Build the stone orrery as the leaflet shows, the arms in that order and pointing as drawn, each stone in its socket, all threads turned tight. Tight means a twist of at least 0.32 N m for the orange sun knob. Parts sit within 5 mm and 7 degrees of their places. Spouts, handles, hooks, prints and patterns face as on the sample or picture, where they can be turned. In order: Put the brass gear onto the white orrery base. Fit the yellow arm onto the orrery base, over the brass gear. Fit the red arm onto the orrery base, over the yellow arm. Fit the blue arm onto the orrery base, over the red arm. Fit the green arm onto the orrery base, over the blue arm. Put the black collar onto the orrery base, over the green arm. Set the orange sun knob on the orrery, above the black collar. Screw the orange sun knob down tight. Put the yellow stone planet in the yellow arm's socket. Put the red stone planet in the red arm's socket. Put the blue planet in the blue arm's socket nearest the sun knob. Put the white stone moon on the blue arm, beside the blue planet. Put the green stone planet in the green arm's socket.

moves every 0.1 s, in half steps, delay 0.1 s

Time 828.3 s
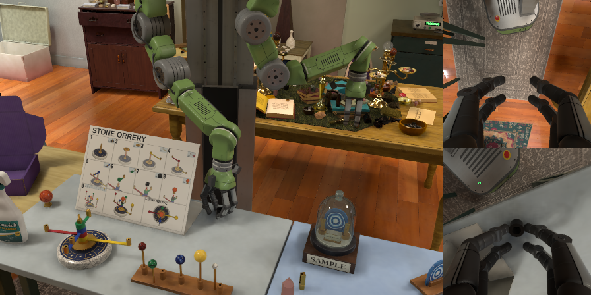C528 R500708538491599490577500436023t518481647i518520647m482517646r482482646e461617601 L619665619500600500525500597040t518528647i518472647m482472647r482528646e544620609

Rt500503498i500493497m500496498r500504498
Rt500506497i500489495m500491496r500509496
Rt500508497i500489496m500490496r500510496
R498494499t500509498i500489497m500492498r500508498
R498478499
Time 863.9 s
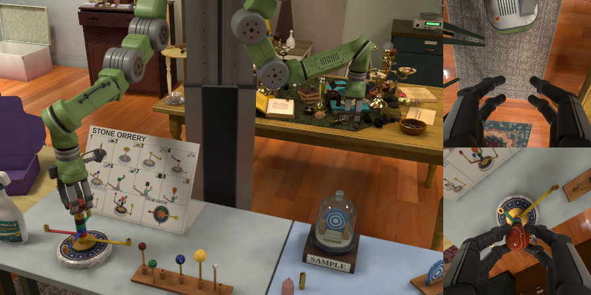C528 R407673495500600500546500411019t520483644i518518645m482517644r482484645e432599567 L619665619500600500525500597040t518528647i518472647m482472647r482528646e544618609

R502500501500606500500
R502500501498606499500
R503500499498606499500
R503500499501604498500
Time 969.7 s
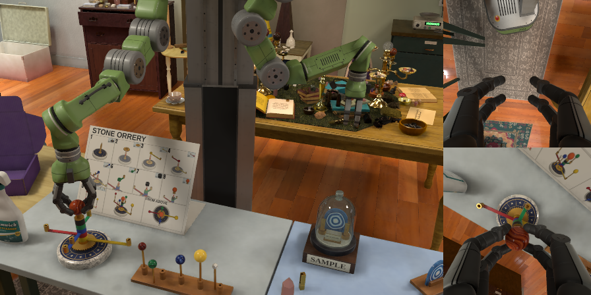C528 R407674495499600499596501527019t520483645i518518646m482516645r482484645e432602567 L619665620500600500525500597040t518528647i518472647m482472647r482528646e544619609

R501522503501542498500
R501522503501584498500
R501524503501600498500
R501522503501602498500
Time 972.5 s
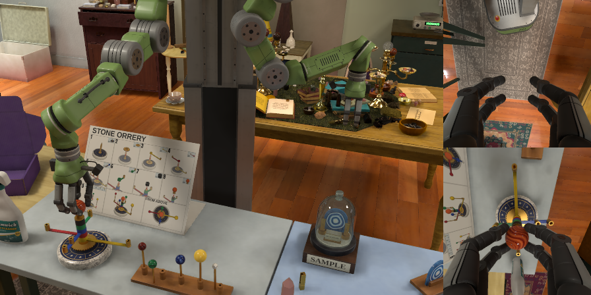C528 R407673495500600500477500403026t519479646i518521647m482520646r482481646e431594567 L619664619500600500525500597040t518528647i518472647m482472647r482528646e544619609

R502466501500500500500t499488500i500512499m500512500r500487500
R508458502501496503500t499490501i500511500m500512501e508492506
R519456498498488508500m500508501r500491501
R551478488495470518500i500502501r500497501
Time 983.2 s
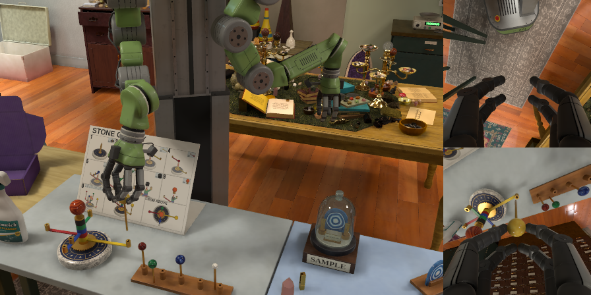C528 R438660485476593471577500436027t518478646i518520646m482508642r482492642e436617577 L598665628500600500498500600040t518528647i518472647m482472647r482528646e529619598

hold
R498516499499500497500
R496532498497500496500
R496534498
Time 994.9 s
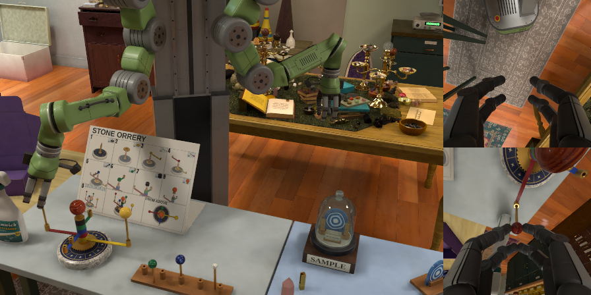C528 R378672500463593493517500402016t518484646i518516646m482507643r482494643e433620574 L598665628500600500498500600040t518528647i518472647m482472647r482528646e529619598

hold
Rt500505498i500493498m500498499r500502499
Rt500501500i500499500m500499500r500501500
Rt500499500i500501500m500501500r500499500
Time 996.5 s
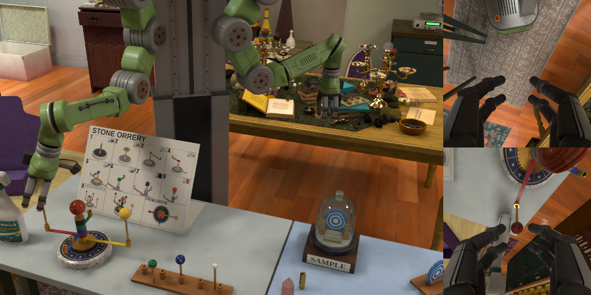C528 R377671500463593493517500402037t518474647i518526646m482526646r482474646e433620574 L598665628500600500498500600040t518528647i518472647m482472647r482528646e529619598

R511460492501494498500
R527464478504490497500
R550480460505486496500
R569494445505482494500
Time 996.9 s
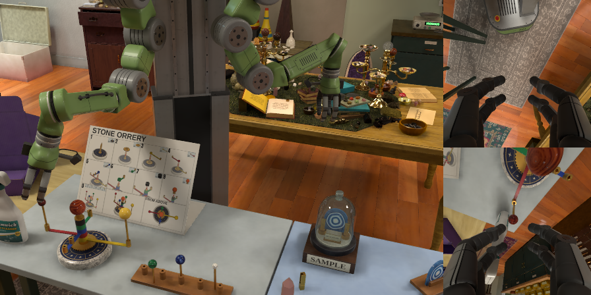C528 R382663496465593493523501403037t518474647i518526646m482526646r482474646e432617571 L598665628500600500498500600040t518528647i518472647m482472647r482528646e529619598

R579502439505480494500
R584508442504480493500
R587508448504480493500
R592508453504482493500
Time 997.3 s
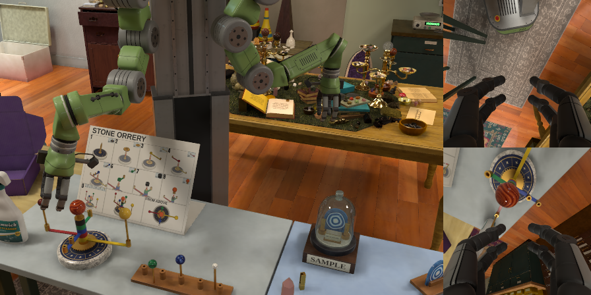C528 R400663483470595491537503407037t518474647i518526646m482526646r482474646e432616563 L598665628500600500498500600040t518528647i518472647m482472647r482528646e529619598

R593508456504482493500
R594510463501482494500
R594512465501482494500
R595514468503482495500
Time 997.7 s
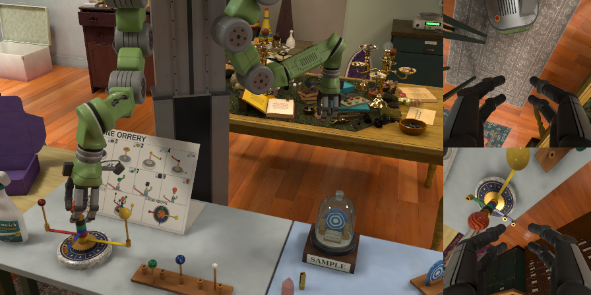C528 R420665474475596490549504413037t518474647i518526646m482526646r482474646e436614556 L598665628500600500498500600040t518528647i518472647m482472647r482528646e529619598

R596514471504482493500
R597516474502482492500
R598520476501482494500
R597522478501482494500
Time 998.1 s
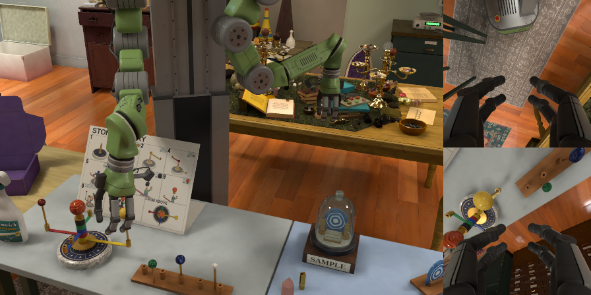C528 R442668467480597489561504421037t518474647i518526646m482526646r482474646e441612549 L598665628500600500498500600040t518528647i518472647m482472647r482528646e529619598

R596526480499482493500
R594530483499482493500
R589532485501484494500
R576532488500484496500
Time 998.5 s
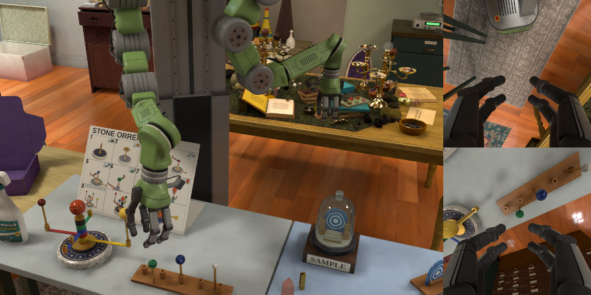C528 R463674462485598488571502429037t518474647i518526646m482526646r482474646e448611542 L598665628500600500498500600040t518528647i518472647m482472647r482528646e529619598

R558534492500486496500
R539530495500490496500
R514516498
hold
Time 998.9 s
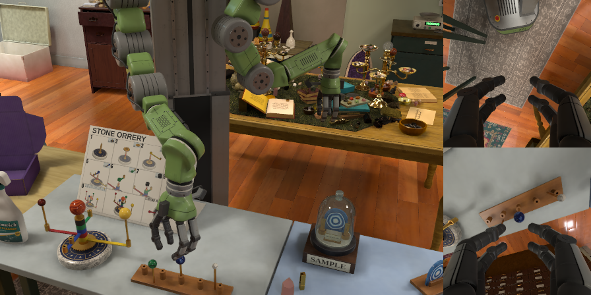C528 R475680460488598487577501436037t518474647i518526646m482526646r482474646e452610539 L598665628500600500498500600040t518528647i518472647m482472647r482528646e529619598

R497500501498500499500
hold
hold
R498522499
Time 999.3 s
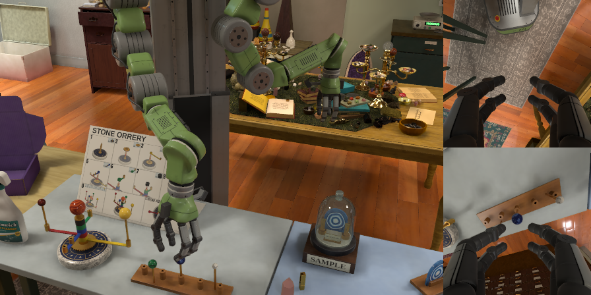C528 R475680460488598487577500436037t518474647i518526646m482526646r482474646e452611539 L598665628500600500498500600040t518528647i518472647m482472647r482528646e529619598

R496542498
R496544498501502498500
R497536501
R499522502498500499500
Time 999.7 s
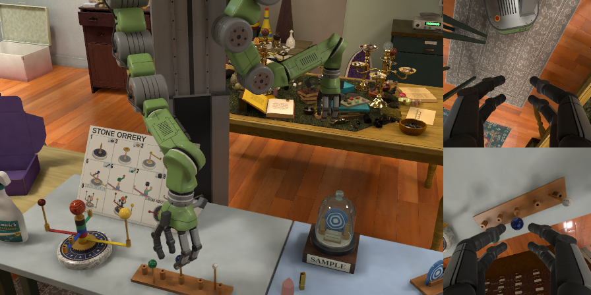C528 R475688460489599487576500435037t518474647i518526646m482526646r482474646e452612537 L598665628500600500498500600040t518528647i518472647m482472647r482528646e529619598

R499508502
hold
hold
hold
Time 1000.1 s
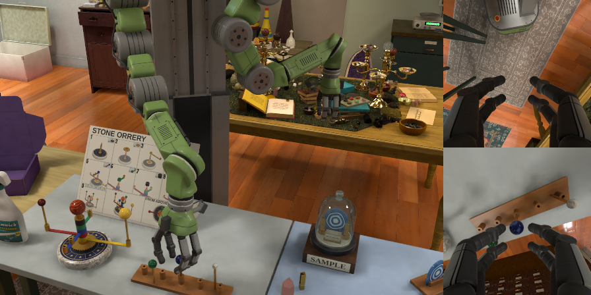C528 R475689460489598487576500435037t518474647i518526646m482526646r482474646e452612538 L598665628500600500498500600040t518528647i518472647m482472647r482528646e529619598

hold
Rt500505500i500495500m500495500r500505500
Rt500511500i500489500m500489500r500510500
Rt500503499i500496499m500495499r500504499
Rt500501500i500499500m500499500r500501500
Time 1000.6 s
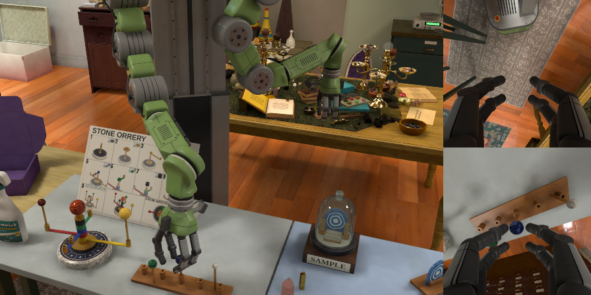C528 R475689460489598487576500435023t518481647i518520646m482519646r482480646e452612538 L598665628500600500498500600040t518528647i518472647m482472647r482528646e529619598

Rt501500500i500500501m500497500r500503500
Rt500499501i500501501r500503501
Rt500499500
Rt500502500i500496499r500501500
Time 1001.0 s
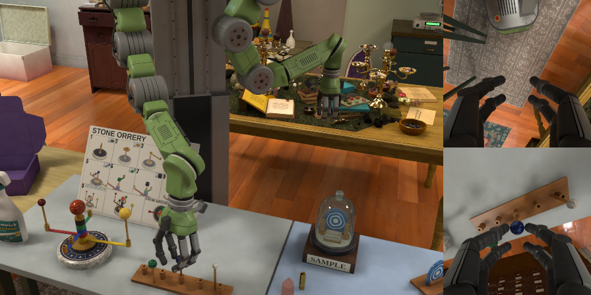C528 R475689460489598487576500435026t519479647i518521647m482517646r482482647e452612538 L598665628500600500498500600040t518528647i518472647m482472647r482528646e529619598

Rt500507498i500491497m500494498r500506498
Rt500505500i500495500m500499500r500502500
Rt500502499i500496499m500496499r500504499
Rt500505498i500491497m500493498r500507498
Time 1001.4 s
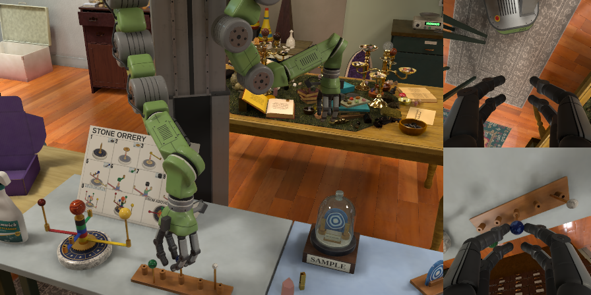C528 R475689460489598487576500435021t519482647i518519647m482514646r482485646e452612538 L598665628500600500498500600040t518528647i518472647m482472647r482528646e529619598

Rt500508497i500486495m500489496r500512496
Rt500508497i500487495r500510496
R499492502t500510496i500486495m500493497r500507497
R499478502m500495498
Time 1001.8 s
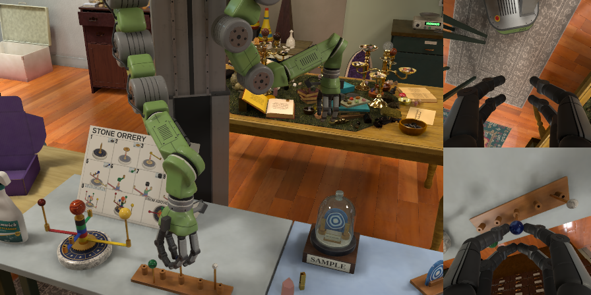C528 R475689460489598487576500435020t519482646i518517646m482506643r482494643e452612538 L598665628500600500498500600040t518528647i518472647m482472647r482528646e529619598

R499464502t500510497
R497454501
R488444505500502500500
R469438516
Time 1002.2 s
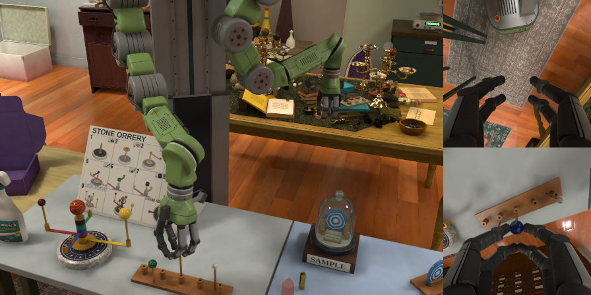C528 R474679460489598486576499435019t519482646i518517646m482506643r482493643e451611540 L598665628500600500498500600040t518528647i518472647m482472647r482528646e529619598

R447440524500504500500
R424450530502506501500
R410460530502506501500t500509497i500488496m500497499r500503499
R404468525500506500500t500508497
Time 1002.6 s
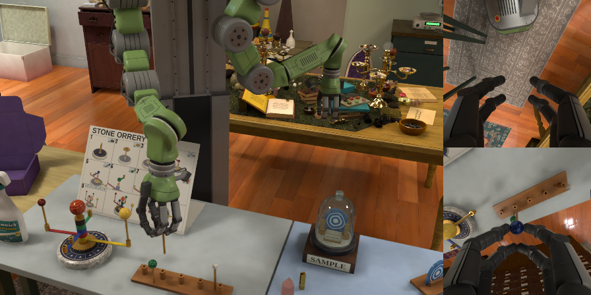C528 R459667466489598487574499433020t519482646i518517646m482506643r482493643e444611548 L598665628500600500498500600040t518528647i518472647m482472647r482528646e529619598

R401476521500508500500
R399482517502506501500m500497499r500503499
R399484513502506501500i500489496
R397486512500506500500
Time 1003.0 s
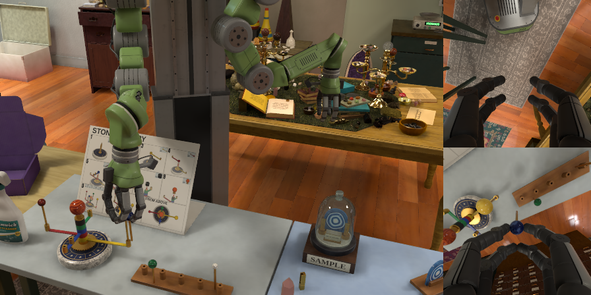C528 R438662470489599487571499429020t519482646i518517646m482506643r482493644e437611554 L598665628500600500498500600040t518528647i518472647m482472647r482528646e529619598

R398488515500506500500m500498499r500502499
R400490520502506501500
R404490525501506503500t500507497
R408494529501506503500
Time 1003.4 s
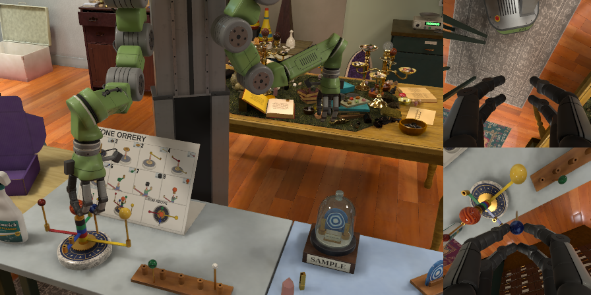C528 R416659474489599488567499426020t519482646i518517646m482506643r482493644e432611557 L598665628500600500498500600040t518528647i518472647m482472647r482528646e529619598

R420500528501506503500
R438510524501506503500t500509497i500488496m500496499r500504499
R460512517t500510497i500487496m500495498r500505498
R482506509499502502500
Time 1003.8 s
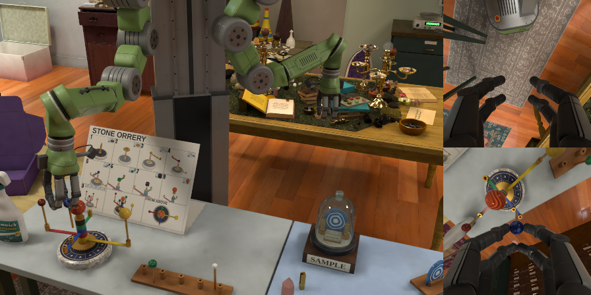C528 R402660479487599489565500424020t519482646i518518646m482506644r482493644e430612559 L598665628500600500498500600040t518528647i518472647m482472647r482528646e529619598

Rt500509497e498522495
R502502501t500508497i500488496m500497499r500503499
Rt500507497i500489496m500499499r500502499e499512493
Rt500506498i500490497m500499500r500501500
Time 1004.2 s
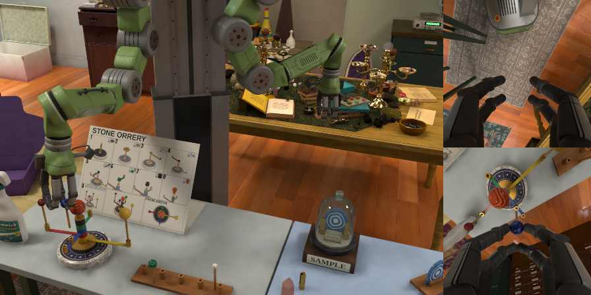C528 R402660479487598489564500423020t519482646i518518647m482506644r482493644e430614559 L598665628500600500498500600040t518528647i518472647m482472647r482528646e529619598

Ri500491497m500501500r500499500
Rm500499500r500501500
Rr500501500
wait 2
R501500503
Rt500505498i500492497m500501500r500500499
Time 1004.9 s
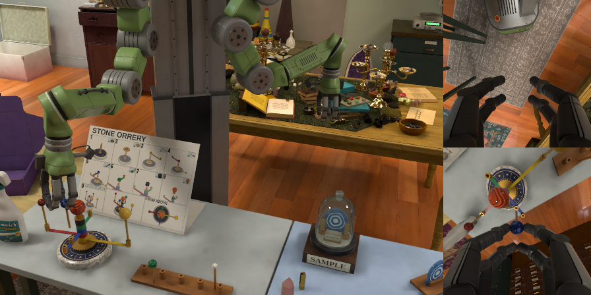C528 R402660479487598489564500423020t519482646i518518647m482507644r482493644e430614559 L598665628500600500498500600040t518528647i518472647m482472647r482528646e529619598

Rr500499500
hold
R499504502t500507498i500490497m500497499r500502499
R497516501t500509497i500488496m500495498r500505498
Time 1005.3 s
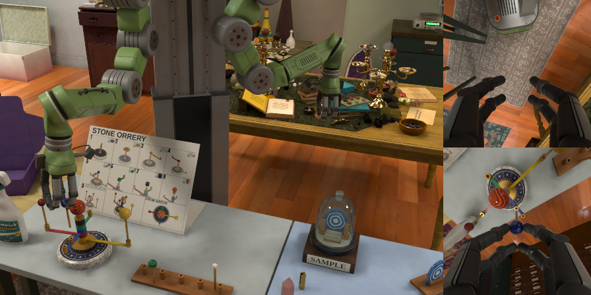C528 R402660479487598489564500423020t519482646i518517646m482508644r482492644e430614559 L598665628500600500498500600040t518528647i518472647m482472647r482528646e529619598

R494528499499500497500t500510497i500487496m500494498
R496532500t500509497m500496498
R497528501498500499500t500508497i500488496m500497499r500503499
R499522502t500507497i500490496m500499499r500501499
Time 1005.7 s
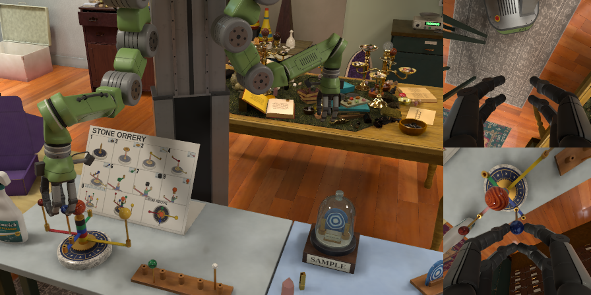C528 R401666479488599488564499424020t519482646i518518647m482506644r482493644e430616560 L598665628500600500498500600040t518528647i518472647m482472647r482528646e529619598

R499518502t500506498i500491497m500501500r500501500
R501516503t500505498i500492497r500499500
R502514501t500506498i500491497m500499500r500501500
R500508500t500507497i500490496m500498499r500502499
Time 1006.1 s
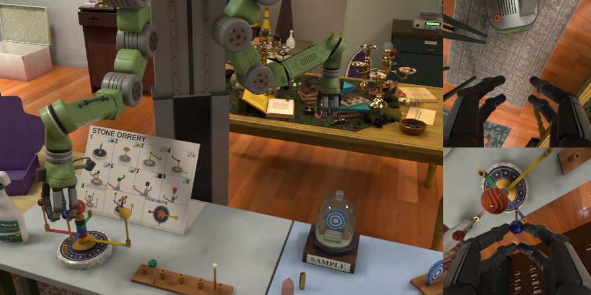C528 R401670479488599488564499424020t519482646i518518647m482507644r482492644e430617560 L598665628500600500498500600040t518528647i518472647m482472647r482528646e529619598

Rt500508497i500488496m500496499r500503499
Rm500497499
Rt500509497m500496498r500504498
R499502502
R499512502
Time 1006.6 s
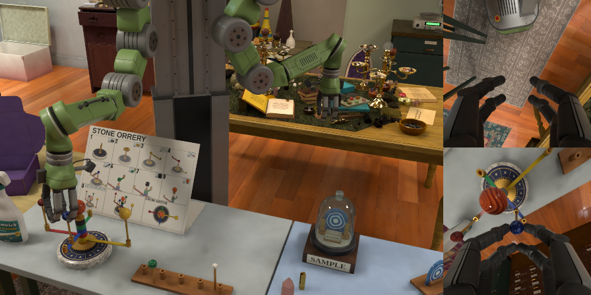C528 R401670479488598488564499424020t519482646i518518647m482506643r482493643e430617560 L598665628500600500498500600040t518528647i518472647m482472647r482528646e529619598

R499520502
R501516503
hold
hold
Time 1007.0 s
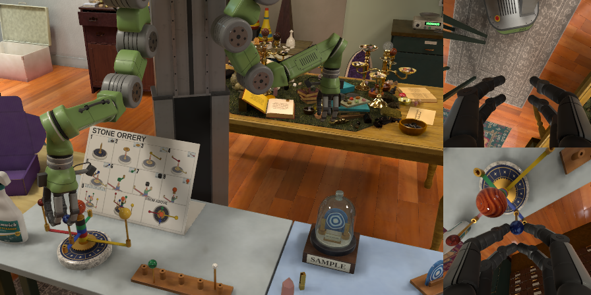C528 R401673479488598488564499423020t519482646i518518647m482506643r482493643e430618560 L598665628500600500498500600040t518528647i518472647m482472647r482528646e529619598

hold
Rt500506498i500491497m500498499r500502499
Rt500502499i500497499m500499500r500501500
Rt500499500i500501500m500501500r500499500
Rt500499500i500501500m500501500r500499500
Rt500498500i500502500m500502500r500498500
Rt500498500i500502500m500503500r500497500
Rt500494500i500506500m500508501r500492501
Rt500493500i500507500m500515502r500485502
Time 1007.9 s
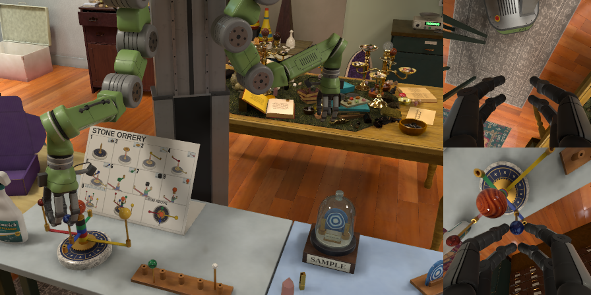C528 R401673479488599488564499424026t519479646i518521647m482509644r482490644e430618560 L598665628500600500498500600040t518528647i518472647m482472647r482528646e529619598

Rt500495500i500505500m500515502r500486502
Rm500511502r500489502
Rm500506501
Rm500503501r500497501
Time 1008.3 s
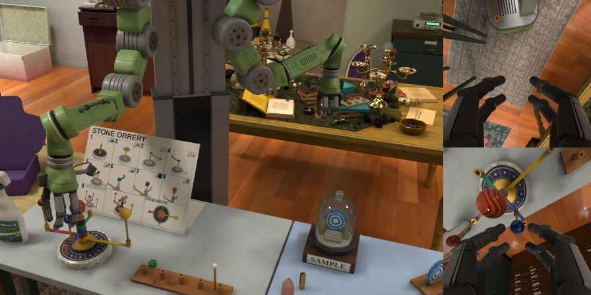C528 R401673479488599488564499424037t519473646i518526647m482524646r482476646e430618560 L598665628500600500498500600040t518528647i518472647m482472647r482528646e529619598

R499498502
R499484502r500499500
R502470501m500501500
R513460500497498501500
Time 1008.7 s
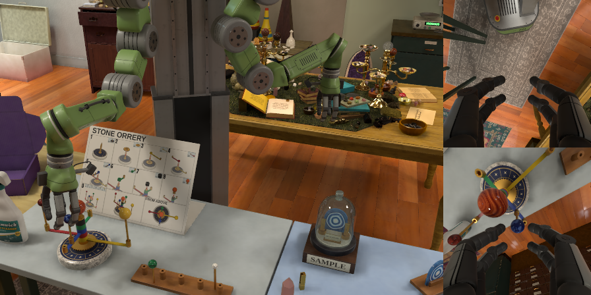C528 R401670479488598488564499424037t519473646i518526647m482526647r482474647e430617560 L598665628500600500498500600040t518528647i518472647m482472647r482528646e529619598

R530458499497494501500
R562468498497490501500
R588478496496488503500
R604490495496488503500
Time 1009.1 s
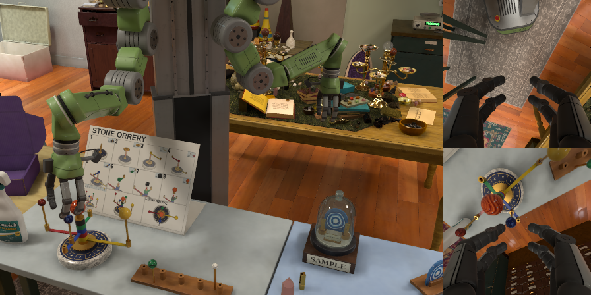C528 R411662478487598485568498427037t519473646i518526647m482527647r482474647e433615563 L598665628500600500498500600040t518528647i518472647m482472647r482528646e529619598

R611496494495486502500
R611502494495484502500
R610506492495484502500
R610512487492484503500
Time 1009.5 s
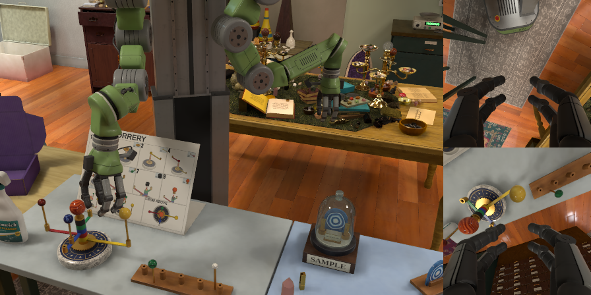C528 R435661477486597480576497435037t519473646i518526647m482527647r482474647e437615564 L598665628500600500498500600040t518528647i518472647m482472647r482528646e529619598

R608516486492482503500
R607522485494482503500
R607526481494482503500
R605532480494482503500
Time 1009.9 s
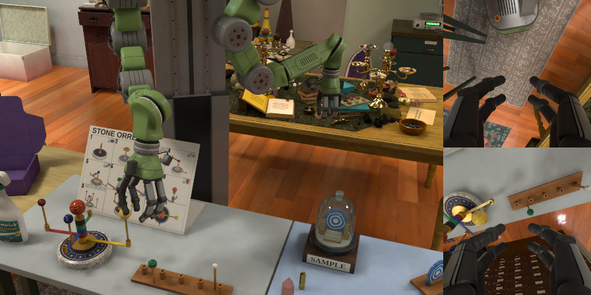C528 R459664473486595473584497445037t519473646i518526647m482527647r482474647e442616561 L598665628500600500498500600040t518528647i518472647m482472647r482528646e529619598

R602534476494482503500
R601536475494484503500
R601538475494486503500
R596540475494486503500
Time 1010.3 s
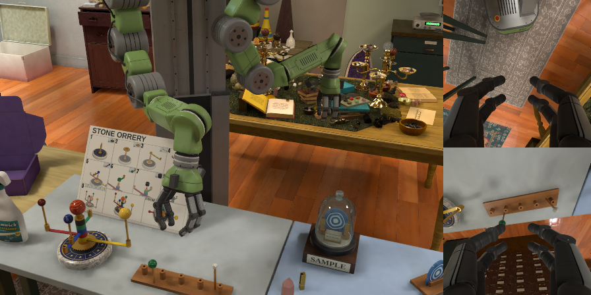C528 R481672467485593467590499456037t519473646i518526647m482527647r482474647e452615552 L598665628500600500498500600040t518528647i518472647m482472647r482528646e529619598

R589542476494486503500
R568542481495488502500
R545540487495492502500
R521526495
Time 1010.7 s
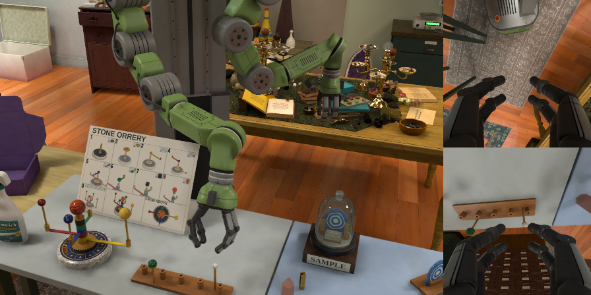C528 R499680462485592463593501464037t519473646i518526647m482527647r482474647e462613546 L598665628500600500498500600040t518528647i518472647m482472647r482528646e529619598

R503510499
hold
hold
hold
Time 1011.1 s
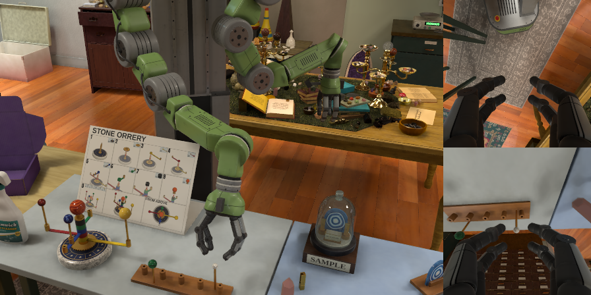C528 R501682462485591462594500465037t519473646i518526647m482527647r482474647e462613545 L598665628500600500498500600040t518528647i518472647m482472647r482528646e529619598

hold
hold
R496502498
hold
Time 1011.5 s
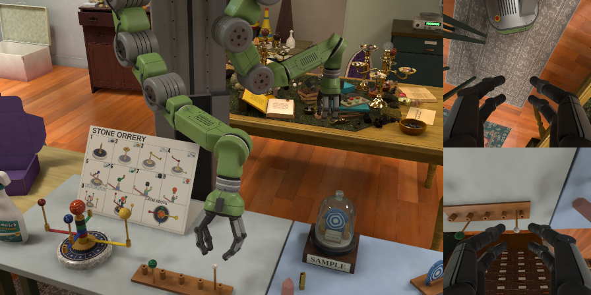C528 R501682462486591462594500465037t519473646i518526647m482527647r482474647e462613545 L598665628500600500498500600040t518528647i518472647m482472647r482528646e529619598

hold
hold
R498514504500498500500t500505500i500495500m500495500r500505500
R496528503
R497534501
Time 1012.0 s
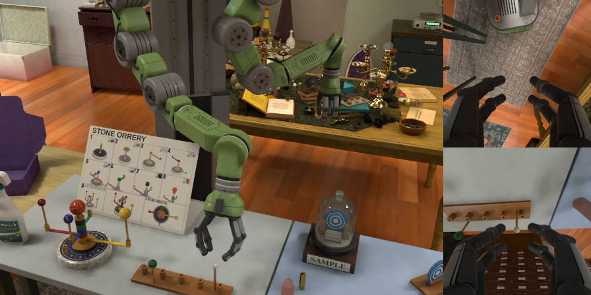C528 R500685462486591462594500466033t519476646i518524647m482525647r482476647e462613545 L598665628500600500498500600040t518528647i518472647m482472647r482528646e529619598

R497532501501500498500t500503500i500494499m500495499r500505499
R499528502t500501500i500499500m500499500r500501500
R496524503
R499512502i500502500
